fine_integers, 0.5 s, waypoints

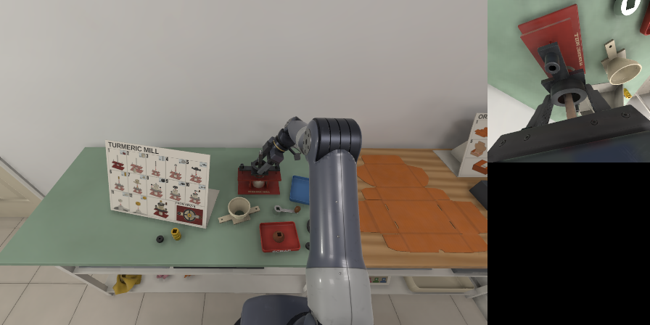R 645 158 134, -5 53 -85, -99 -10 0, 64. Base. Camera 23 162 781, 70 7 -71, 11 -99 0
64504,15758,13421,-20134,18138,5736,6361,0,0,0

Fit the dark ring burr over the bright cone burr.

64395,15799,10266,-20145,18122,5688,4990,11,5,0
